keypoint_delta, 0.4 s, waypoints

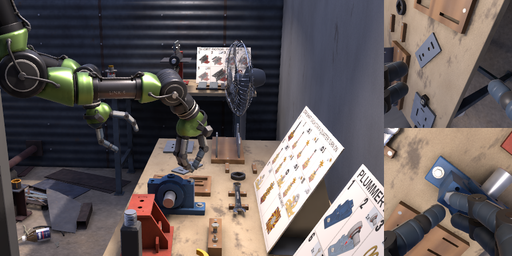R 0 411 1110, 0 100 0, -78 0 -62, 4, tips 0 -11 145, 12 10 147, -12 9 146. L -225 412 1375, 70 70 9, -69 71 -15, 80, tips 0 50 145, 12 -48 146, -12 -48 146. Base. Camera 1350, 0 27 96, 100 0 0

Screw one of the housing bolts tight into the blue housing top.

R498522501482500511516500484t500500500i500500499m500500500 L500500500497504499503497501t500500500i500500500m500500500 B500500500
